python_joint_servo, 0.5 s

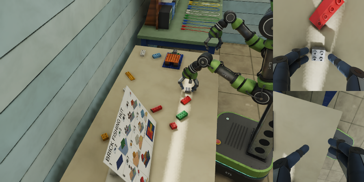R joints -7 -10 138 18 -92 157, 402 -148 863, 0 0 -100, -81 -59 0, 45, tips 0 -31 145, 12 31 146, -12 31 146. L joints -3 -16 126 -15 -73 -158, 415 230 767, 0 0 -100, 94 34 0, 45, tips 0 31 145, 12 -31 146, -12 -31 146. Torso joints 540. Base. Camera 88 1280 1724, 42 -61 -67, -84 -54 -4
right.servo_j([-0.117, -0.175, 2.408, 0.319, -1.600, 2.746])
right.gripper.move(0.045)
right.move_thumb(0.000, -0.031, 0.145)
right.move_index(0.012, 0.031, 0.146)
right.move_middle(-0.012, 0.031, 0.146)
left.servo_j([-0.052, -0.278, 2.195, -0.259, -1.268, -2.752])
left.gripper.move(0.045)
left.move_thumb(0.000, 0.031, 0.145)
left.move_index(0.012, -0.031, 0.146)
left.move_middle(-0.012, -0.031, 0.146)
torso.move(0.540)
base.move(0.000, 0.000, 0.000)

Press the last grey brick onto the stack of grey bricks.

right.move_index(0.012, 0.030, 0.146)
right.move_middle(-0.012, 0.030, 0.146)
left.servo_j([-0.054, -0.285, 2.192, -0.265, -1.254, -2.747])
left.gripper.move(0.028)
left.move_thumb(0.000, 0.020, 0.145)
left.move_index(0.012, -0.020, 0.146)
left.move_middle(-0.012, -0.019, 0.146)
